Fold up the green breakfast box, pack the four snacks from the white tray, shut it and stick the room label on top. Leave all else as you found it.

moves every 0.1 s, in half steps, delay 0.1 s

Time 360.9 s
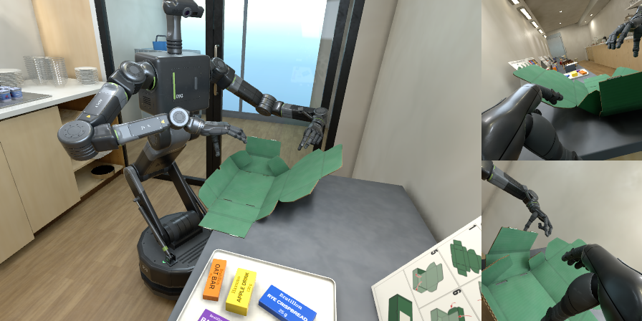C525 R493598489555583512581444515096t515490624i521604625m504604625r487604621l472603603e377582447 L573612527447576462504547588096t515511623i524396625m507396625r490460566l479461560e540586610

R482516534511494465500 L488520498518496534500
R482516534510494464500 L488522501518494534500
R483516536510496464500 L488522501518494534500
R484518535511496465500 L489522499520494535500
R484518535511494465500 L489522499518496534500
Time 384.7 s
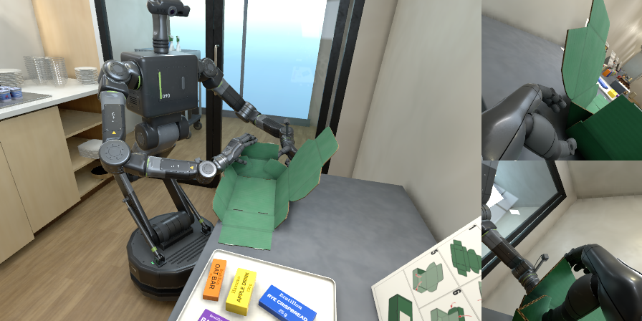C525 R512607504573536558521407531086t515496624i521597626m504597625r487598622l473595607e399597455 L551623514436531430425495566056t515488624i524416626m506416625r490459565l478461559e513598623

R493476474t501514502i500494501m500496500 L502472582499502497500t500488500i500512500m500512500
R491474466t500501500i500500499m500499500 L493470553500506487500t500496500i500512500m500510500
R492474464500502500500t500501500i500499500m500499500r500498500l500498501 L485472519501510476500t500497500i500506500e502480526
R495484466500516504500t500510500i500495501m500496500 L483476502500512470500t500497499i500502499m500501499e505482516
R498496465499530511500t500499499i500498500m500499500 L482476500500512469500t501488498i499505499m500505499r500500498l501500499e504484513
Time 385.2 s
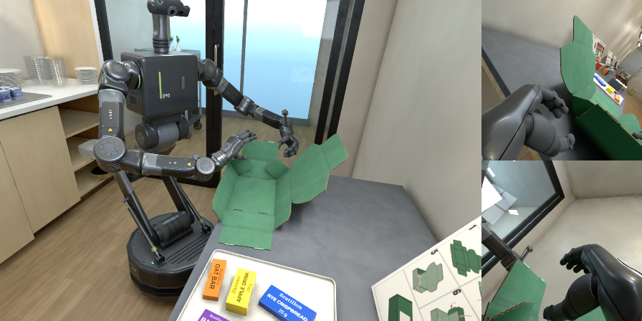C525 R511601497574536557522407531076t515503625i521594626m504594625r487594622l472595607e396593451 L551617528437538433428503569033t515477625i524429626m506430625r490459566l478461559e512592634

R499502468498536512500t500505500i500496500m500497500 L482474500500510469500t500499500i500502500m500501500r500500501l501500500
R499500468496538512500t500493499i500504499m500501500 L481472501500510469500t500495499i500504499m500504499r500500499l500500499
R501504467497538514500i500502499 L481474501500510469500t500505501i500498501m500498501r500500501l500500501
R503506468497536519500 L481474501500512469500
R504508466498534521500 L481476501500512469500m500498501
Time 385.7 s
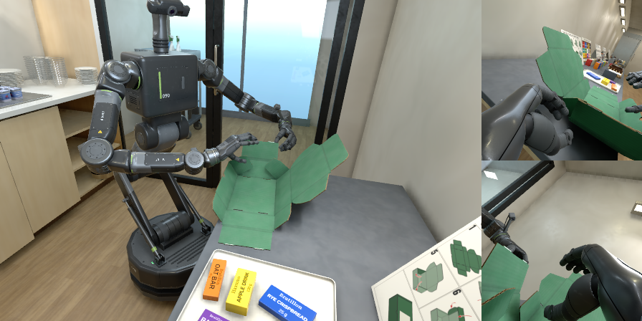C525 R512602488583547530542412522075t515503625i521592625m504592625r487593622l472594607e386597453 L547612528444555438439522576026t515473624i523432625m506432625r490459565l479461559e512589638

R504508466497534523500 L481476501500510469500
R506510467496530525500 L481476501501510471500i500500499
R507512470497528528500 L481474501502512470500
R508516468498526530500 L481474501500512469500
R508520468498524535500 L479474501500510469500
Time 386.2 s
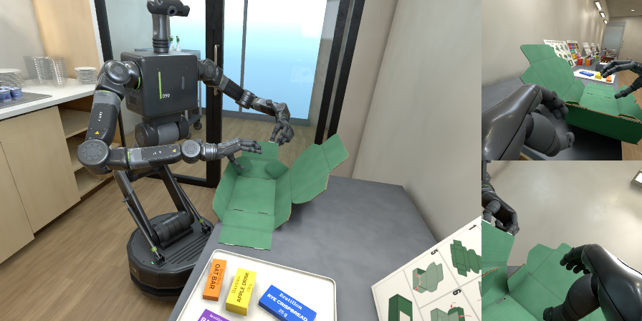C525 R513606478575566507565425509076t515502625i521592625m504592625r487593622l472594607e386596452 L543606529455570444455536582030t515476624i523431625m506431625r490459566l479461560e513585641

R509520469497520537500 L479476501500510469500
R509522469497516537500 L479476501500512469500
R510526472499512538500 L481476501500512469500
R512528472500510538500 L479476501500512469500
R513530475501506541500 L479476501500510469500
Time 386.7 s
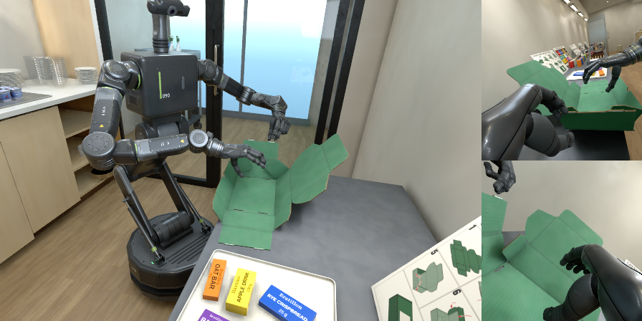C525 R515614470550587496587450498076t515502625i521592625m504592625r487593622l472594607e397585445 L539601530471580448475546585030t515476624i523431625m506431625r490459566l479461560e513580644

R512532477501502541500 L481476501500510470500e504474513
R513534480502498539500 L480476503500512470500e504474513
R514536482502496539500 L478476502502512470500e505476512
R513538484502494539500 L478478502502510470500
R512534486504494536500 L479478501500510470500
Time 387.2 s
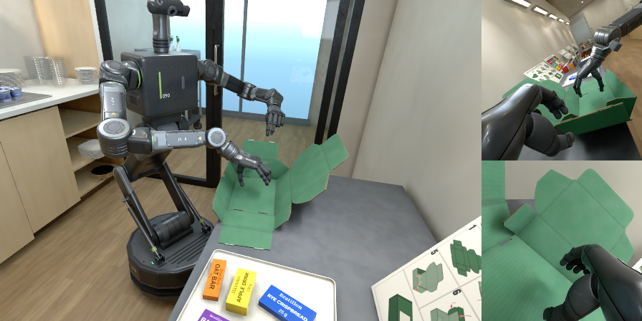C525 R518624465516599498599484498076t515502625i521592625m504592625r487593622l472594607e412573444 L535596531489586450497550587030t515476624i523431625m506431625r490459566l479461560e514574648

R506522492504496522500 L486486502500506482500
L492492498499502493500
L496496498
R496496498500500500500
R498498499
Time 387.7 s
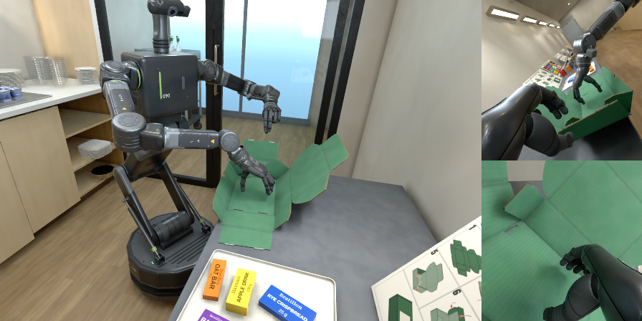C525 R519628464502600500600498500076t515502625i521592625m504592625r487593622l472594607e417571445 L533594531497587450505550586030t515476624i523431625m506431625r490459566l479461560e514572648

hold
L496500500500502500500t500499500i500501500m500501500
R497504501 L484508492505510496500
R496512500 L472518481506516492500
R496516500 L465524475507520490500
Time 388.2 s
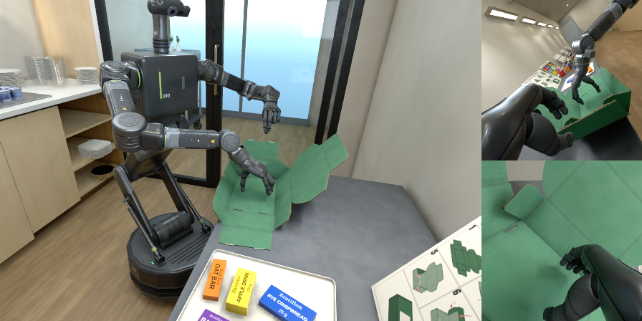C525 R519628464502600500600498500076t515502625i521592625m504592625r487593622l472594607e417571446 L532594530497587451508549587029t515475624i523431625m506432625r490459566l479461560e515573648

R498516499 L465528475507520490500
R498514499 L476534476505514494500
R497516501 L487540477
R497516501 L495542479
R497514501 L495540479
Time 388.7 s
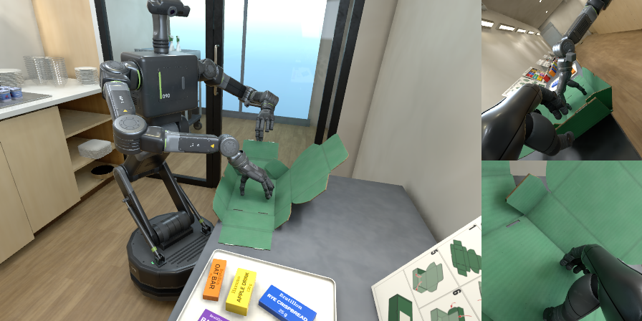C525 R519633464502600500600498501076t515501625i521592625m504592625r487593622l472594607e418574447 L526604524496590456523544587028t515475624i523432625m506432625r490459566l479461560e516583639

R496516500 L497524485
hold
L499498497
Rt502502500 Lt500497500i500501500m500503500
Rt502503500 Lt500495500i500504500m500505500
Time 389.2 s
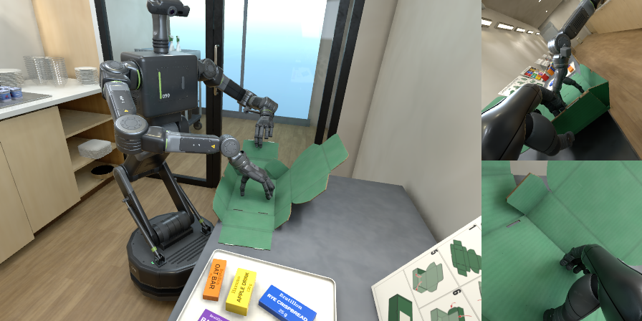C525 R519633464501600500600499501078t514500624i521592625m504592625r487593622l472594607e418574447 L525609522496589456522544587028t515475624i523432625m506432625r490459566l479461560e515585637

Lt500495500m500505500
Lt500495500i500504500m500505500
Rt502504501 Lt499496500i500504500m500505500
Lt499496500i500504500m500505500
Rt503504501 Lt500495500i500504500m500506500
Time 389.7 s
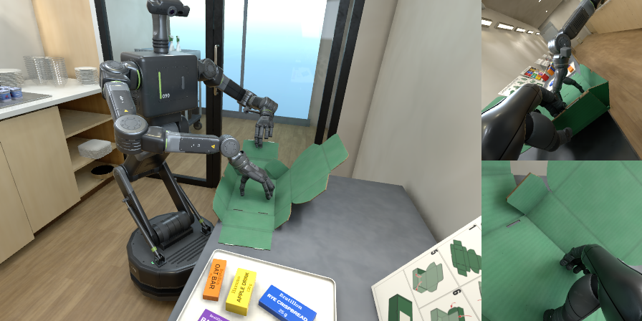C525 R519633464501600500600499501077t514500624i521592625m504592625r487593622l472594607e418574447 L525609522496589456522544587012t515467625i523438625m506441626r490459566l479461560e515585637

Rt503504501 Lt500495500i500504500m500506500
Rt503505501 Lt500495500i500504500m500506500
Rm500500501 Lt500495500i500504501m500505500
L499498497502500501500t500498500i500504500m500501499
L498498487513500500500t500500499i500506500
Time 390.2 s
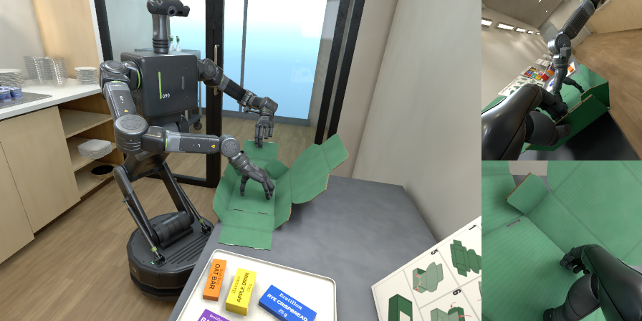C525 R519633464501600500600499501077t514500624i521592625m504593625r487593622l472594607e418574447 L525609522496589456522544587001t515462625i523443626m507447626r490459566l479461560e515585637

L497498476528500499500t501491498i500504499m499505498
R495516497500500500500t503505500 L496496469536500496500t502479492i498508496m499511495r500500498l500500498
L496498469538500497500t504468486i497512494m499515493r500500497l501500497
Rt504506500 L496502469536500496500t504466483i497514493m498516491r500500497
Rt503506501 L496508469536500496500r500500497l501499497
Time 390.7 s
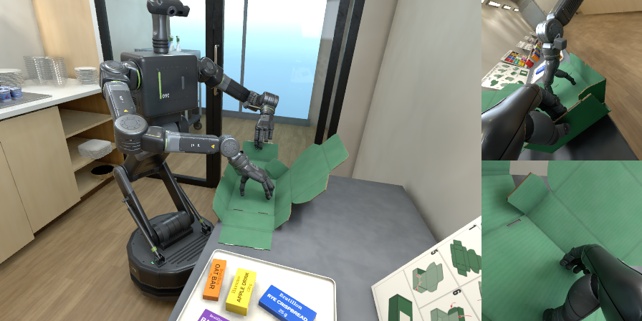C525 R519633464502600500600498501077t515500624i521592625m504593625r487593622l472594607e418574447 L524609516498599483523517596000t515459624i524447625m505448626r490459563l479461557e524585621

L496510469536500496500r500500497
L496512469538500497500r500500497l500500498
L494518468538500497500t503468483r500500497l500500498
Rt503507501m499499500 L493526465535500498500
L494532463535500498500t503468484r500499497l500499498
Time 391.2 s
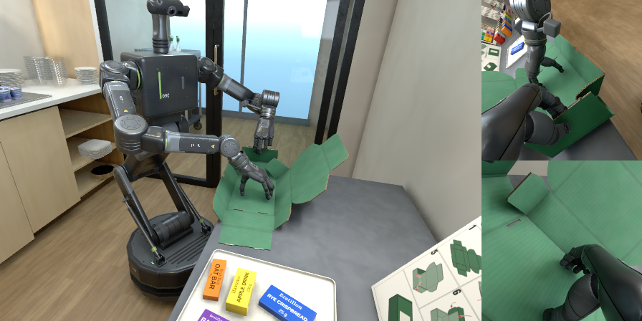C525 R519633464502600500600498501077t515500624i521592625m504593625r487593622l472594607e418574447 L524612511502599512523487596000t516459624i525446625m508448626r490460559l479460554e529583603

L493532465533500497500
L494520477522500498500
Rt503507501 L496506491504500500500t503469484i495516493m497517490r499499499l500499499
L499486506486500502500
L501472516473502504500
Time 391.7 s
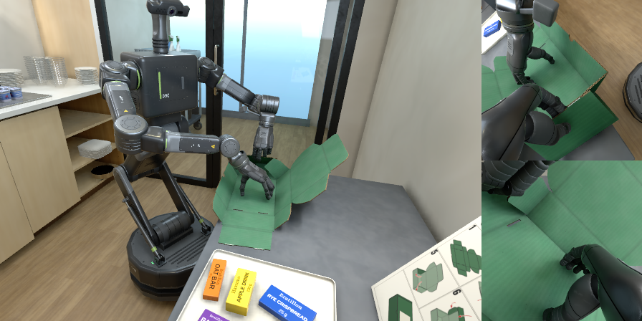C525 R519633464501600500600499501077t515501624i521592625m504593625r487593622l472594607e418574447 L523615507504596529522471593000t516459624i525446625m506448626r490458556l478459551e529582589

Rt503508501 L501468521469502504500
L502470522469500504500
L502476522468500506500
L501482519469500504500t502476489i496512494m499514492r500499499
L501488516474500502500t501492498i498504499m500505498r500499500
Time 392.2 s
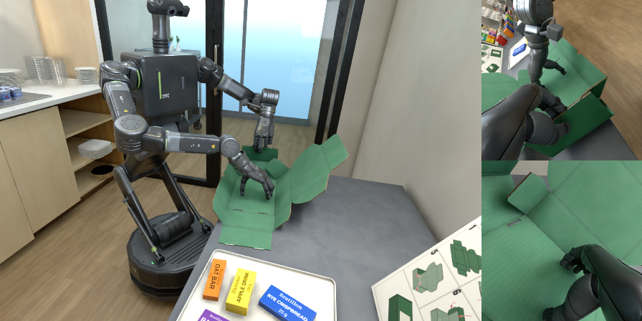C525 R519633464501600500600499501077t515501625i521592625m504593625r487593622l472594607e418574447 L524608511501600503523497597000t516459624i526446625m507448626r490458556l478458551e528584605

L500492513481500501500t500501500i500499500m499500500r500501500
L499496511487502502500i500498500m497498500r500501500
L501496507490502502500t500498499i500501500m499501500
L501498507490500502500t500498499i500501500m499500500
Rt502508500m500498500 L500498504492500503500t500501500i500498500m500498500
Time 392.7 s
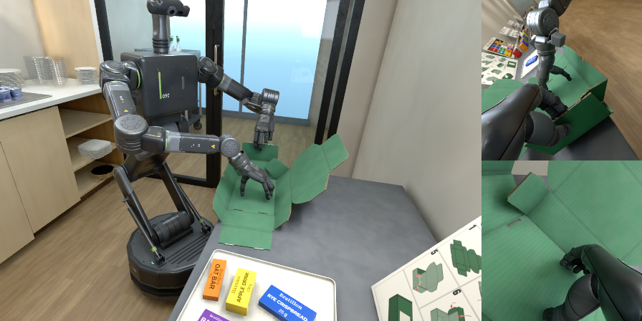C525 R519633464501600500600499501077t515501625i521592625m504593625r487593622l472594607e418574447 L524607513500600491524509597001t516461625i526445626m506446627r490458556l478458551e527584613

L500500504495500502500t500508499i501489500m500489499r500500503l500501501
L500500504496500500500t500503500i499496500m500496499r500501504l500500503
Rt502509501m500498501 L500498504496500500500t499506500i499495500m500495499l500501503
L501492503496500500500i498499499r500502503
L503460508497498501500t500508500i499493500m501492500r500502503l501502504
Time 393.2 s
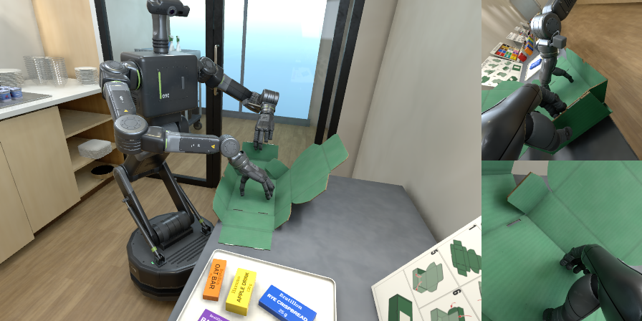C525 R519633464501600500600499501077t515501624i521592625m504593625r487593622l472594607e418574447 L524607515499599486523514596014t515468624i525438626m506439625r490459560l478459554e525585617

Rm499498501 L505428516496496500500t500512500i499488500m501488500r500501503
L517430529487488502500t500516500i500484500m500484500l501501503
L528458537479478505500t500517500i500484500m500484500r500500502
Rt502510501 L534474543476474508500t500511500i500490500l500500502
L533476540477474506500r500499501
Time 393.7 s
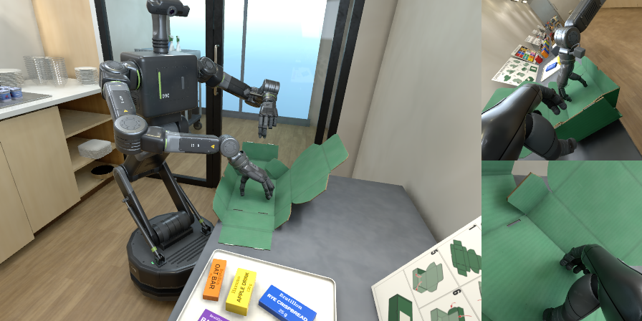C525 R519633464502600500600498501077t515501624i521592625m504593626r487593622l472594607e418574447 L529594521499597475512525596054t515487625i524418626m506419626r490461564l479461558e525580626

Rt502510501 L519484524485484503500r500499501
L508494506t500501500r500499501
Rm500497500
hold
hold
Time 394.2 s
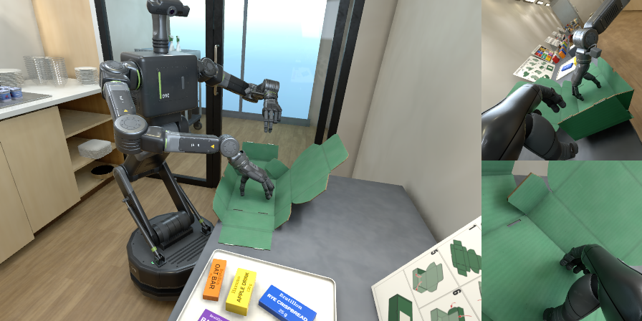C525 R519633464502600500600498501076t515501624i521592625m504593626r487593622l472594607e418574447 L532592525499594466502534594060t515491624i524416625m506416625r490460566l478461560e521576636

Rm500497500
hold
L498500495
Rm501497500
L499500497
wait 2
R496478500501500498500t502504501i500505500m500504500r500505500l500505498 L507508504499498515500t500505500i500494500m500494500
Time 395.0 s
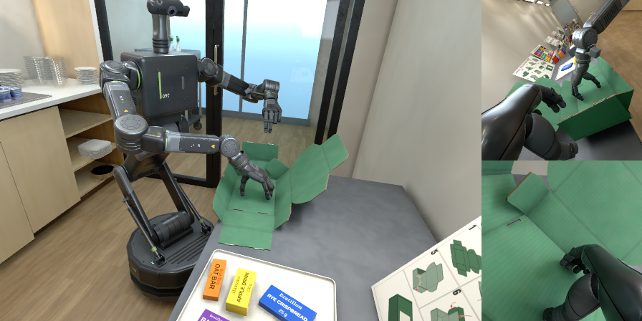C525 R519633464501600500600499501076t515501624i521592625m504592625r487593622l472594607e418574447 L532592525499594466503534594060t515491624i524416625m506416626r490460566l478461560e521576636

R493442501t502498501i500510500m500510500r500509500l500508496 L516520508497496532500t500511500i500489500m500488500
R486418502502498488500t500487499i500509500m500515500r500512500l499509495e469470473 L521526511495494540500t500516500i500485500m500484500
R471426508502494479500t499485498m500510500r500509500e449478469 L519526512496496538500t500515499i500486499m500486500
R459436510503492472500t498489498i500504499 L516524513498496539500
R454442510502492470500i500503499 L516524513498496539500
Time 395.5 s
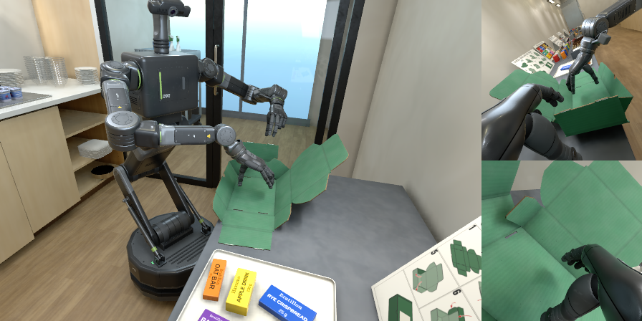C525 R515619465511599501599489504096t516491624i521603625m504606625r487606622l472601604e408569441 L536597527474589463490535593096t515509624i524397625m506398626r490460566l478461560e519580637

R454448510503492468500 L519526512498494539500
R455450513505492469500t500501501i500498501m500498500r500498500l500502499 L519528512498494539500
R455452513505492469500i500498501 L518528514498496539500
R455454513503490468500 L518528514496496538500
R459460515505490469500 L519528512496496538500
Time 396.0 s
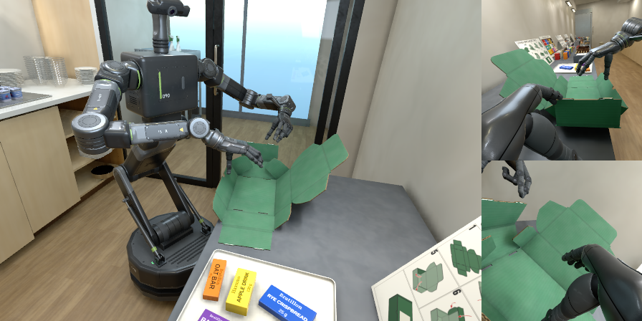C525 R506607468535593504593464509096t515488623i521604625m504605625r487605622l472602604e392571438 L540603530448576460475531592096t515511623i524396625m506396626r490460566l478461560e517585634

R461468518507488470500 L517528511498494539500
R466484523508488472500 L516528513498494539500
R469496525509486473500 L519530512498496539500
R472504528512484472500 L531540500498498530500
R475504527512484472500 L547546484499498520500
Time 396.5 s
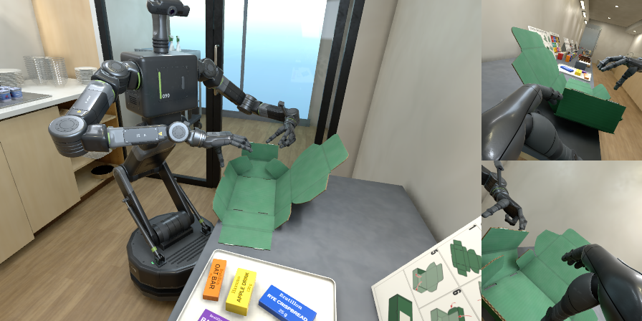C525 R497600474560579515577439516096t515490623i521604625m504604625r487605622l472603603e375574439 L545611533426550455460521589096t515511623i524396625m506396626r490460566l478461560e516593626

R475506526511484474500 L560556468499498511500
R475506526511484474500 L565560457
R475508526511486474500 L544544446
R476508528511486474500 L515524440
R475506530511484474500 L499514436
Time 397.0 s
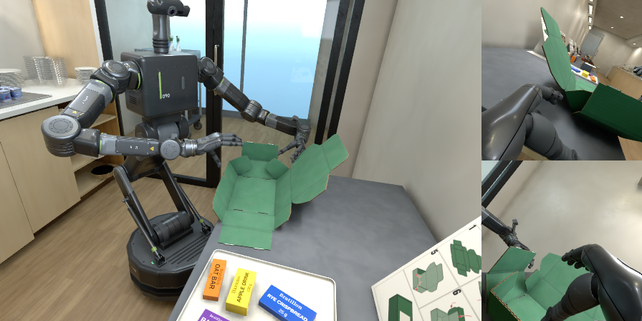C525 R492601482573561531558421519096t515490623i521604625m504604625r487605622l472603603e370575440 L558624522423543454458519589096t515511623i524396625m506396626r490460566l478461560e521594603

R476506533511484474500 L495510436
R487526543507488481500 L494508434
R503550551505494491500 L494504434
R527554548 L491500435
R544542536 L489498438
